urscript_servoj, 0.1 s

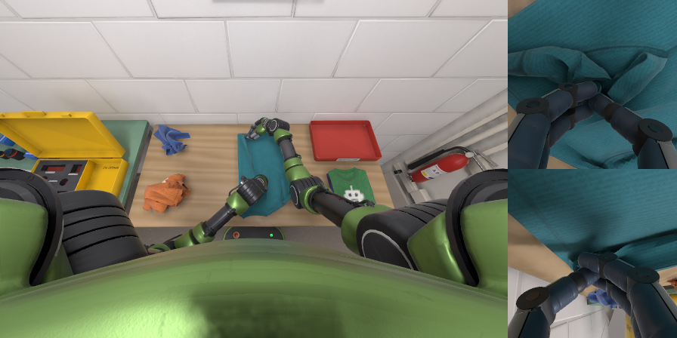R joints -12 22 62 34 -39 -165, 657 34 32, 0 69 -72, -100 6 6, 0, tips 0 0 142, 12 -4 143, -12 3 147. L joints -50 -17 118 -14 -64 -158, 320 -21 38, 0 0 -100, 87 -50 0, 0, tips 0 5 145, 12 -4 146, -12 -5 145. Torso joints 657. Base. Head 0 66. Camera 93 0 839, 40 0 -91, 0 -100 0
servoj([-0.2040, 0.3906, 1.0903, 0.5924, -0.6796, -2.8825]) # right
rq_move(255) # right
set_thumb([0.000, 0.000, 0.142]) # right
set_index([0.012, -0.004, 0.143]) # right
set_middle([-0.012, 0.003, 0.147]) # right
servoj([-0.8667, -0.2899, 2.0674, -0.2487, -1.1173, -2.7636]) # left
rq_move(255) # left
set_thumb([0.000, 0.005, 0.145]) # left
set_index([0.012, -0.004, 0.146]) # left
set_middle([-0.012, -0.005, 0.145]) # left
set_torso([0.657])
set_base([0.000, 0.000, 0.0000])
set_head([0.0014, 1.1533])

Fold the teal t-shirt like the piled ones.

set_thumb([0.000, -0.012, 0.144]) # right
set_index([0.012, 0.012, 0.146]) # right
set_middle([-0.012, 0.012, 0.145]) # right
servoj([-0.8664, -0.2900, 2.0675, -0.2478, -1.1170, -2.7648]) # left
set_thumb([0.000, 0.012, 0.143]) # left
set_index([0.012, -0.012, 0.145]) # left
set_middle([-0.012, -0.013, 0.145]) # left
set_base([0.000, 0.000, 0.0001])
